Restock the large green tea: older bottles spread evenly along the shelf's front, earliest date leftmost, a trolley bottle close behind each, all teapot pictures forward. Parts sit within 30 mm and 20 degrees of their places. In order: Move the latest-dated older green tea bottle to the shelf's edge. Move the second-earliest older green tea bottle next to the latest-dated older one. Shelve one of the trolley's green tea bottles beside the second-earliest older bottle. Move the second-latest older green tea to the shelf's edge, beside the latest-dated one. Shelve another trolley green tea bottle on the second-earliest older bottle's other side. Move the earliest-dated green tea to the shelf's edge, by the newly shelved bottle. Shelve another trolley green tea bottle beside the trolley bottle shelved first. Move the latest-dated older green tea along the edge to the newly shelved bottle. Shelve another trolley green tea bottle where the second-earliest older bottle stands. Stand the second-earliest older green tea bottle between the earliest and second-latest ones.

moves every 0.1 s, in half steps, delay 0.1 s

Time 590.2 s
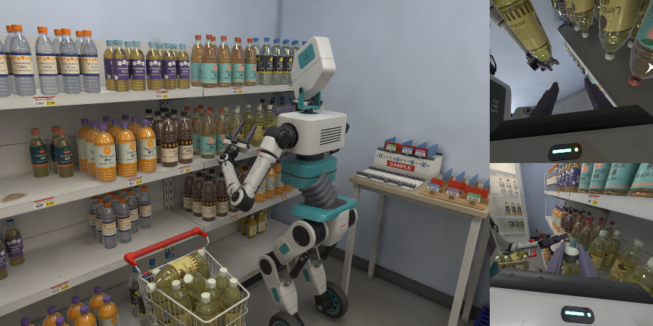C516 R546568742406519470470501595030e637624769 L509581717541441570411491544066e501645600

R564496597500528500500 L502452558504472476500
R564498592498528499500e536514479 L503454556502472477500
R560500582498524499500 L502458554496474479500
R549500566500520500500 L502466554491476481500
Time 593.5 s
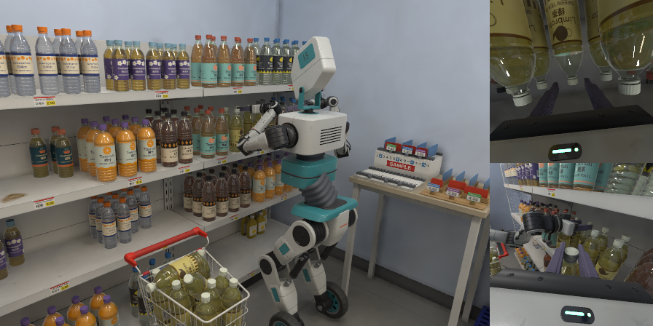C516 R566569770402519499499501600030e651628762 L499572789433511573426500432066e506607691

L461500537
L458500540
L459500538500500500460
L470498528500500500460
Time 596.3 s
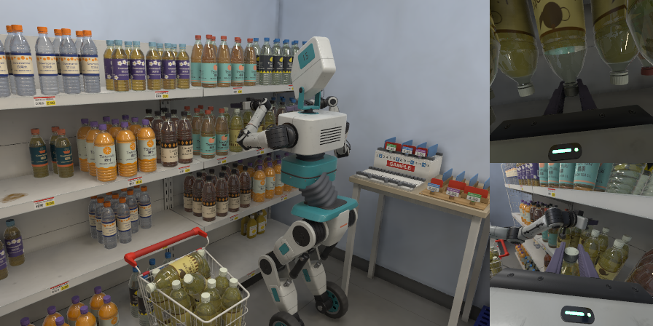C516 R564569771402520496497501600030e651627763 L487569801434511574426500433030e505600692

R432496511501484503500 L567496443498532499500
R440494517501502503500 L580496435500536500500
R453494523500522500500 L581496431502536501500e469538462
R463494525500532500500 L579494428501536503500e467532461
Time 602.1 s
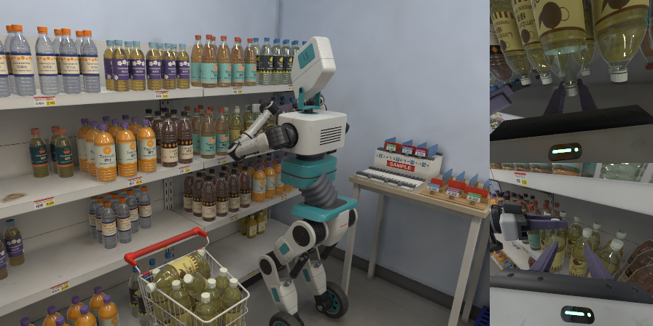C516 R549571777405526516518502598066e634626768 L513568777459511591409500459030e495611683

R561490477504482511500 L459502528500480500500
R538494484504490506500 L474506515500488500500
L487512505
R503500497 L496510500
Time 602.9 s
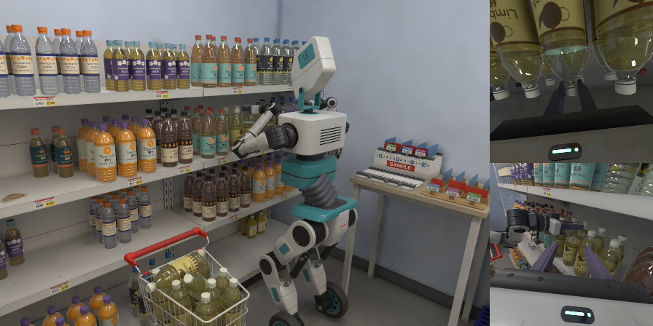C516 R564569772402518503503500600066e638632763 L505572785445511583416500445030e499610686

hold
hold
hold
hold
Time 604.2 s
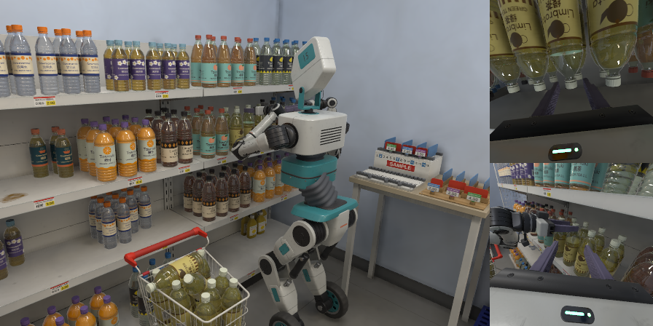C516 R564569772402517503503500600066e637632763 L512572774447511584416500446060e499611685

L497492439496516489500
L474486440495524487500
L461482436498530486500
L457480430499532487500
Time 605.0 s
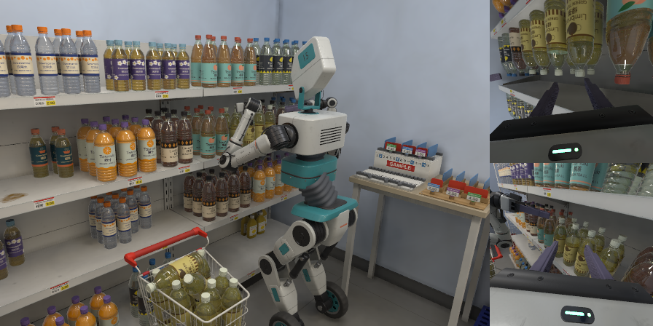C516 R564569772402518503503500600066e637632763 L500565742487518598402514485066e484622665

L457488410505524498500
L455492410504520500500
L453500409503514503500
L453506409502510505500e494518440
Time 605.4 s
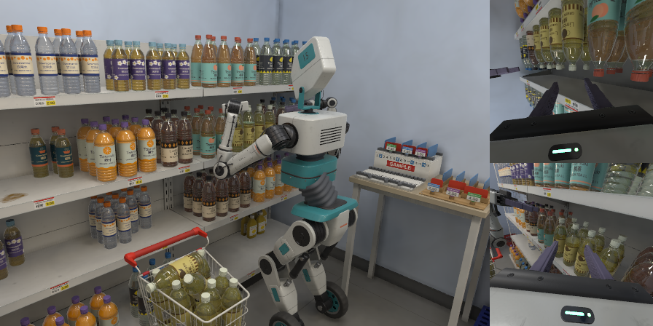C516 R564569772402518503503500600066e637632763 L490562722505514599401514503066e479627648

L458512409499508508500e497514448
L460516409497504512500e493510429
L463520416496502514500e492506415
L470520425494500513500e495502419
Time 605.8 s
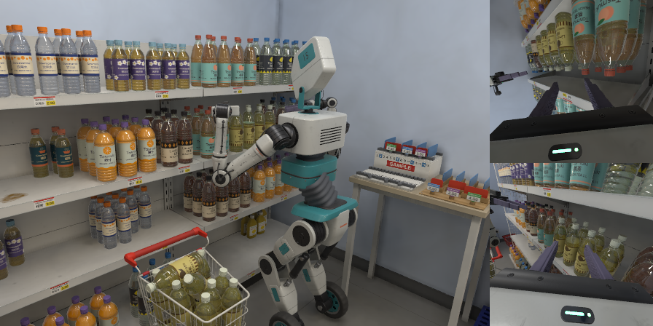C516 R564569772402518503503500600066e637632763 L481565701508514599400506507066e478630634

L480516452494500508500e498500440
L489508475496500505500e499498462
L493504490e500498480
hold
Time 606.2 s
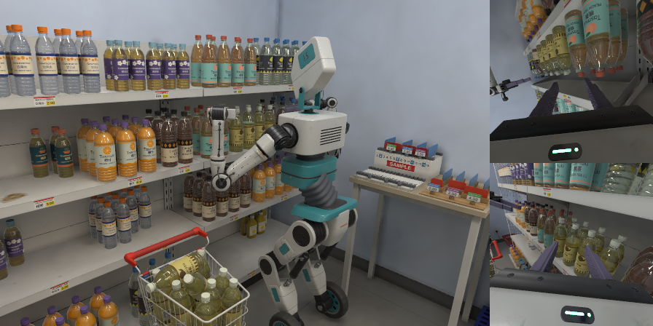C516 R564569772402518503503500600066e637632763 L478568691507517598400500507066e477631620

hold
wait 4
L499500502
hold
hold
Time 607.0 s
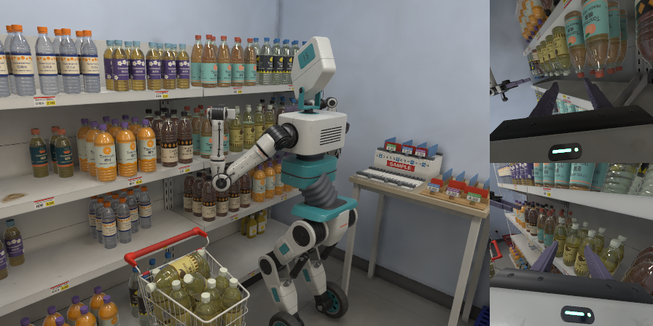C516 R564569772402518503503500600066e637632763 L477568691507518598400500507066e477630619

hold
hold
hold
hold
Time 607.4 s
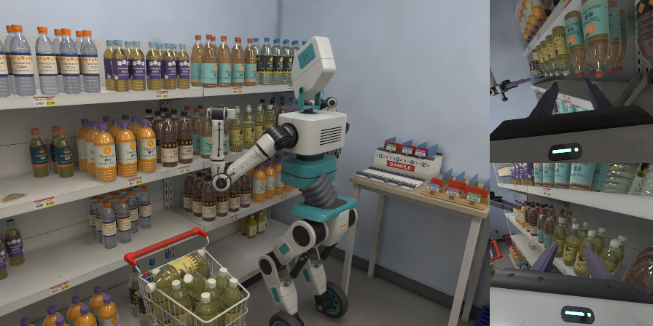C516 R564569772402518503503500600066e637632763 L477568691507518598400500507066e477630619

hold
hold
hold
hold
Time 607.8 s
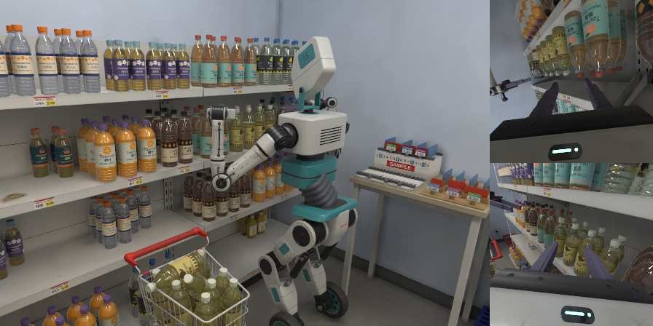C516 R564569772402518503503500600066e637632763 L477568691507518598400500507066e477630619

done
